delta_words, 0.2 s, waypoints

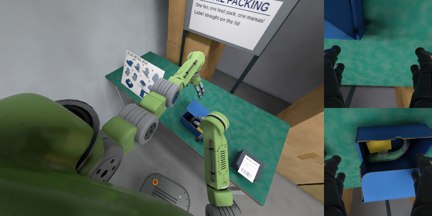R 253 607 289, 26 90 36, -68 -9 73, 126, tips 19 -74 147, 18 74 147, -18 74 146, -18 -74 147. L 220 618 596, 16 99 5, -67 7 74, 126, tips 18 75 147, 18 -74 146, -18 -74 146, -18 74 147. Base. Camera 790, 0 81 58, 100 0 0

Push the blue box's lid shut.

R down 1 tipaway 0t500500500i500500500m500498502r500500500 L right 20 down 3 near 27 tipnear 1 tipright 1t500499500i500501500m500500500r500500499 B500500500
